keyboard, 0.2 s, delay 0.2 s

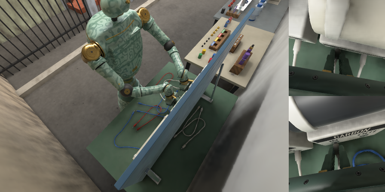R 198 1002 482, 41 85 -33, -64 1 -77, 13. L 314 1000 613, 35 90 -27, -63 1 -78, 12. Base. Camera 1859, -5 86 51, 100 6 0

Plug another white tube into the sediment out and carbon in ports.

R> f2 s2 k2 l2 x13 L> a1 x12
